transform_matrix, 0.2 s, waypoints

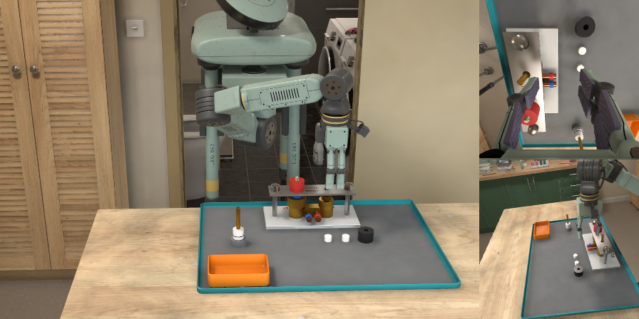R 685 177 155, 1 1 -100, 100 0 1, 58. Base. Camera 2307 -104 879, -92 2 -38, 3 100 0
matrix: -0.001 1.000 0.011 0.685 1.000 0.001 0.008 0.177 0.008 0.011 -1.000 0.155; gripper: 0.058
base: 0.000 0.000 0.000

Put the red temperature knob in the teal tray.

matrix: -0.001 1.000 0.001 0.633 1.000 0.001 -0.004 0.109 -0.004 0.001 -1.000 0.175
